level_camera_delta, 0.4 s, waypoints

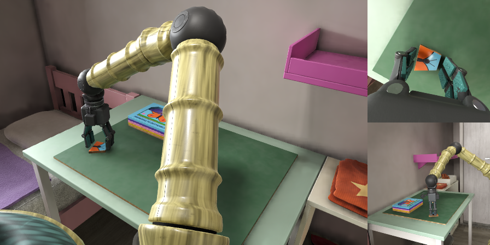R -294 580 886, 0 100 -1, 98 0 -18, 64. Camera 619, 1 49 87, 100 -2 0

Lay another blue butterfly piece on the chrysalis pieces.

R500509500500500500500
